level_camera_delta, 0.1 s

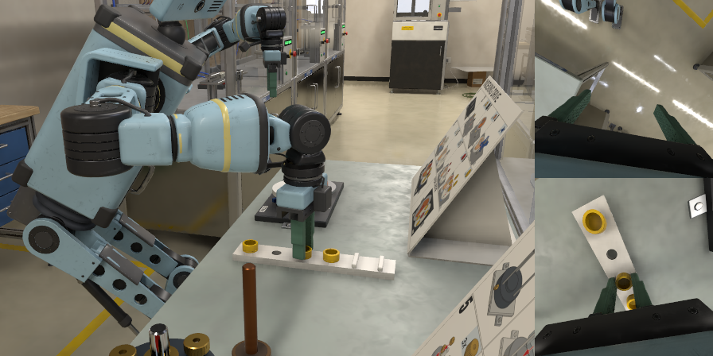R 55 394 795, 1 100 0, 44 -1 90, 26. L 10 247 1582, 0 100 1, -6 -1 100, 110. Base. Camera 422, 0 32 95, 100 1 0

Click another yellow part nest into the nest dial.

R500480500500500500490
